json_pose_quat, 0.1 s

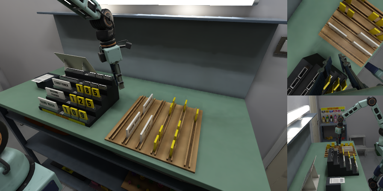R 528 -42 180, 12 -11 -99, -62 -79 1, 30. Base. Camera -7 -391 505, 78 32 -53, 39 -92 1
{"arm": {"position": [0.528, -0.042, 0.180], "rotation": [0.032, 0.943, -0.324, 0.074], "gripper": 0.030}, "base": [0.000, 0.000, 0.000]}

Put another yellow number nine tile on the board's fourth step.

{"arm": {"position": [0.541, -0.092, 0.173], "rotation": [0.026, 0.963, -0.258, 0.076]}}
